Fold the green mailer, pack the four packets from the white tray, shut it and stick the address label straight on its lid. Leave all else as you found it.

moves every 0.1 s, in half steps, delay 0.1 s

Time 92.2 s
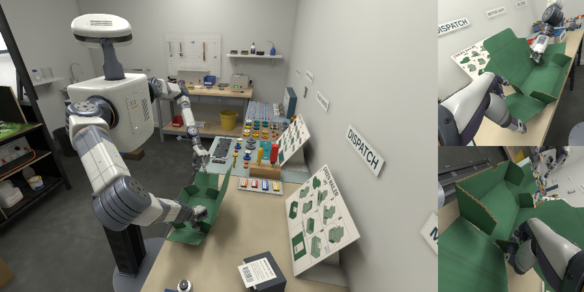C529 R478693416537593493518500598000t517536605i520550607m506546561r490544555l478542551e443588341 L472670496497592461435528570070t515512623i515398625m506456574r490460566l479461560e434586594

L498498509493496502500e454518505
L499500514496496502500
L500500520496494502500
L500500517e434524501
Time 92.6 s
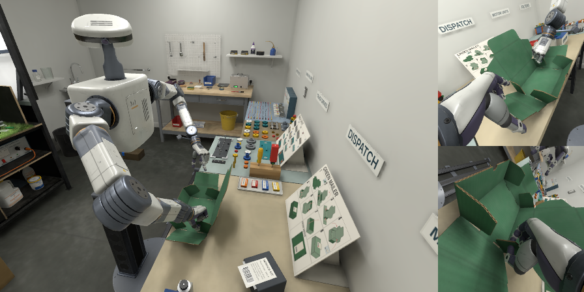C529 R478693416537593493518501598000t517536605i520550607m506546561r490544555l478542551e443588341 L471669499497590457433530568070t515512623i515398625m506456574r490460566l479461560e426588596

L500500520496494502500e434524498
L500506530491490506500e407538490
L499512544481482508500e375554473
L496518552474476511500e367562457
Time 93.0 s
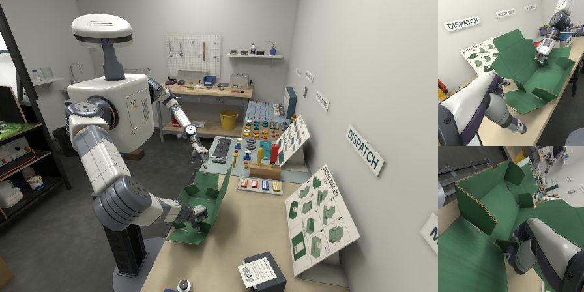C529 R478693416537593493518500598000t517536605i520550607m506546561r490544555l478542551e443588341 L470670504497588452428531562070t515512623i515398625m506456574r490460566l479461560e411593595

L496524549472476514500e388560449
L497532540470476517500e417558447
L498536536470476517500e438552449
L499536534470476517500e452546454
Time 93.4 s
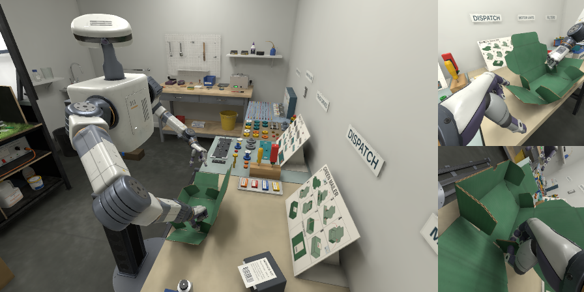C529 R478693416537593493518500598000t517536605i520550607m506546561r490544555l478542551e443588341 L469674513498577436416534543070t515512623i515398625m506456574r490460566l479461560e389605586

L498534536471476518500e462540457
L499530532475478516500e474532465
L500522523480484513500
L500514513488490506500
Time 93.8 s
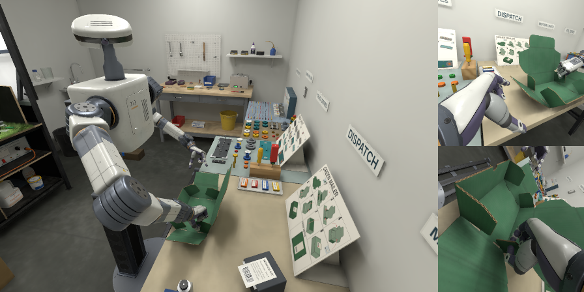C529 R478693416537593493518501598000t517536605i520550607m506546561r490544555l478542551e443588341 L468680519502562422407530521070t515512623i515398625m506456574r490460566l479461560e380614576

L502506504495496504500
hold
hold
hold
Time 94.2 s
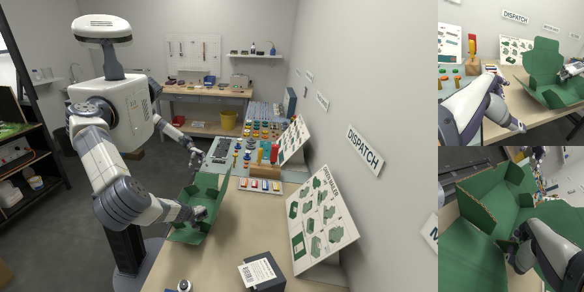C529 R478693416537593493518501598000t517536605i520550607m506546561r490544555l478542551e443588341 L468681520503560420406529519070t515512623i515398625m506456574r490460566l479461560e380614575

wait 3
Li501497499m500500507r500500502
Li503497499m499494526r499500518l501503507
Li505497499m498469545r498486543l500497530
Li503497499m499446542r497450552l496469547
Li501497499m502448524r498436536l493438535
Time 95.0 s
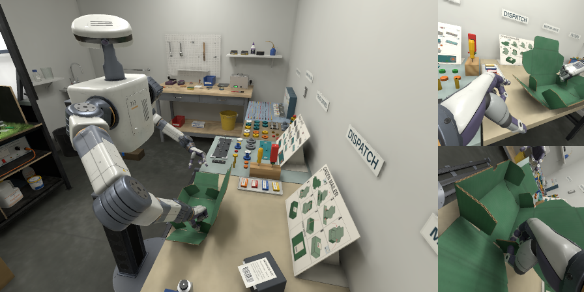C529 R478693416537593493518501598000t517536605i520550607m506546561r490544555l478542551e443588341 L468681520503560420406529519073t515512623i520397625m505451601r489461587l479464571e380614575

Lm498466506r499449512l494442513
Lm499484500r500480499
Lr500492498l499489496
Ll499494497
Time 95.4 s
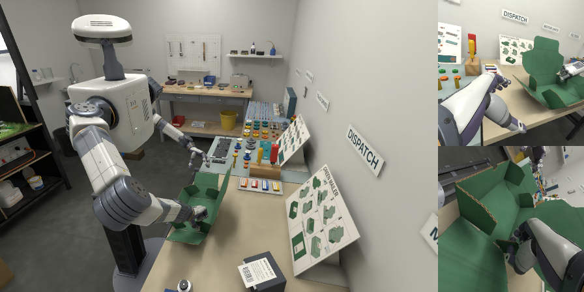C529 R478693416537593493518501598000t517536605i520550607m506546561r490544555l478542551e443588341 L468681520503560420406529519096t515512623i521396625m505397626r487397623l473402605e380614576

hold
hold
Lr500499500
hold
hold
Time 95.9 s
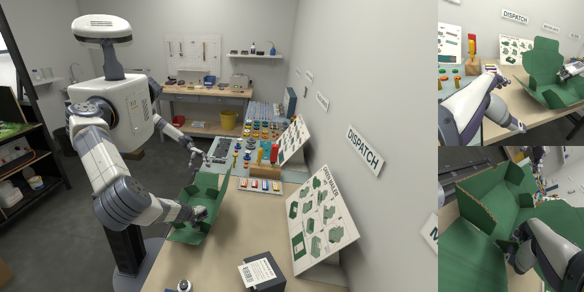C529 R478693416537593493518501598000t517536605i520550607m506546561r490544555l478542551e443588341 L468681520503560420406529519096t515512623i521396625m504394625r487393622l472396602e380614576

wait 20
Rt503520488i504482486m500499502 L501506498499500502500t500499501i501500500m500502500r500502500l500501500
Rt504522485i505480483 L500510497498500503500
Rt504523485 L494516495496500505500
L492518494492500507500i500499500
L490522493491500508500
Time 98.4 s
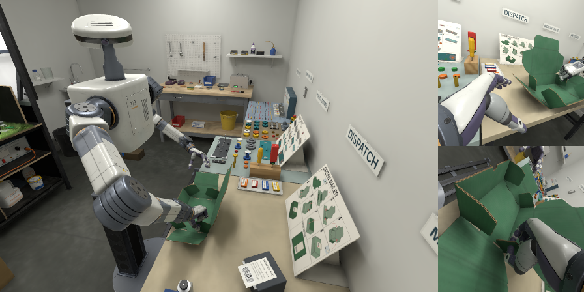C529 R478693416537593493518501598000t517536605i520550607m506546561r490544555l478542551e443588341 L467682519502559419406528519096t515511623i521397625m504395625r487395622l472397602e380615575

L492522491491500508500
L492524491494500508500
L490524490494500508500
L489522484494500508500
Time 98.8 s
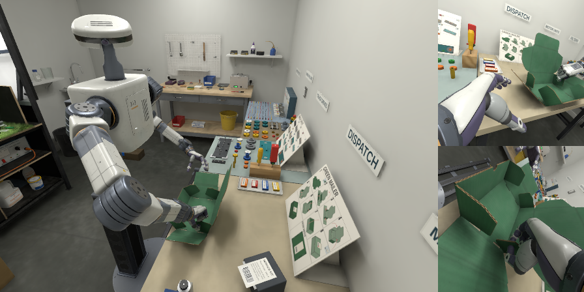C529 R478693416537593493518501598000t517536605i519550607m506546561r490544555l478542551e443588341 L465686518499554416405524517096t515511623i521396625m504395625r487395622l472397602e381618573

L491516476495500506500
L495510464
L494504451501498498500
L494494448507492490500
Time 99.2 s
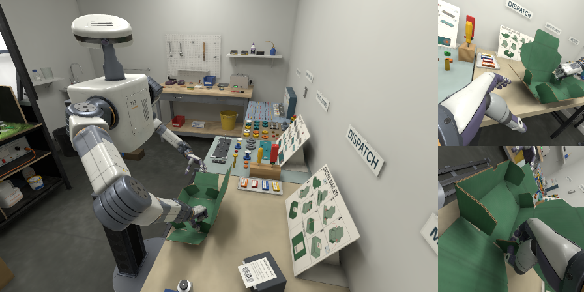C529 R478693416537593493518501598000t517536605i519550607m506546561r490544555l478542551e443588341 L462690513497551414404521516096t515511623i521396625m504395625r487395622l472397602e381620571

L493486450515486484500
L495478454521482478500e433500449
L494474455524482478500
L490472453525484476500
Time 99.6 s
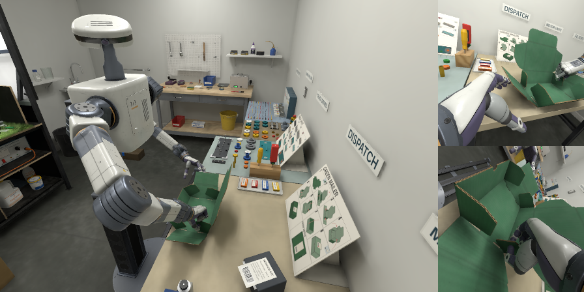C529 R478693416537593493518501598000t517536605i519550607m506546561r490544555l478542551e443588341 L461688504508558419405529511096t515511623i521396625m504395625r487395622l472397602e373621565

L488470449525488476500
L489474444525490476500
L492480441524492478500
L491488438524494478500i500499500
